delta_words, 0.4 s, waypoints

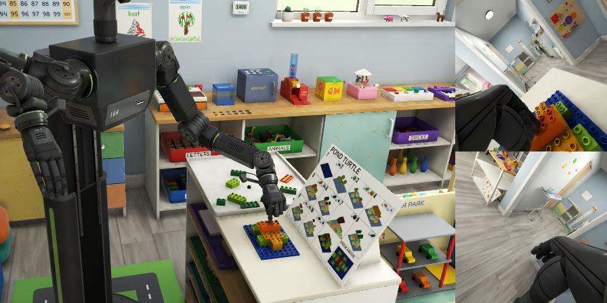R -339 489 923, -1 100 0, 63 1 -78, 81, tips 13 -10 103, 18 89 104, 3 90 105, -11 90 102, -24 88 86. L 184 843 1395, 8 95 -30, -25 31 92, 0, tips 18 -37 67, 15 -38 104, 5 -37 62, -9 -34 56, -19 -32 51. Base. Camera 910, 2 40 92, 100 -5 0

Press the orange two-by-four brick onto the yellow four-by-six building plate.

R right 0t500500500 L right 10 up 18 away 2 tipaway 0t501499500i500498500m500500500r500500500l500500501 B500500500
